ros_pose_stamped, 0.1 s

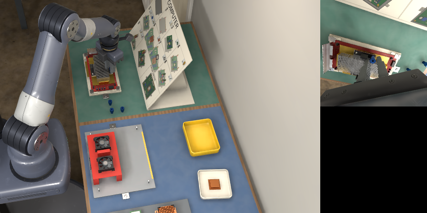R 376 370 878, 0 0 -100, 54 -84 0, 20. Base. Camera 236 -845 2269, 17 57 -80, 98 -21 6
pose: {position: {x: 0.3757, y: 0.3701, z: 0.8778}, orientation: {x: 0.960, y: 0.281, z: -0.002, w: 0.001}}
gripper: {position: 0.0198}
base: {forward: 0.0000, left: 0.0000, turn_left: 0.000}

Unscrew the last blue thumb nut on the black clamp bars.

pose: {position: {x: 0.3767, y: 0.3695, z: 0.8780}, orientation: {x: 0.905, y: 0.426, z: -0.002, w: 0.001}}
gripper: {position: 0.0108}
